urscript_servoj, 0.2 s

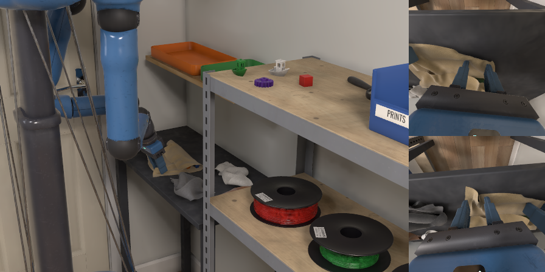R joints -58 -11 102 -16 -79 53, 308 33 23, 34 3 -94, -11 99 0, 34. L joints -7 -26 114 2 -68 -5, 342 178 24, 33 -7 -94, 20 98 0, 36. Torso joints 723. Base. Camera -527 -1724 899, 47 81 -36, 86 -50 0
servoj([-1.0083, -0.1925, 1.7811, -0.2802, -1.3760, 0.9259]) # right
rq_move(163) # right
servoj([-0.1202, -0.4575, 1.9849, 0.0271, -1.1814, -0.0883]) # left
rq_move(157) # left
set_torso([0.723])
set_base([0.000, 0.000, 0.0000])

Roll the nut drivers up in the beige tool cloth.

servoj([-1.0046, -0.1917, 1.7738, -0.2798, -1.3689, 0.9243]) # right
servoj([-0.1221, -0.4537, 1.9761, 0.0265, -1.1767, -0.0865]) # left
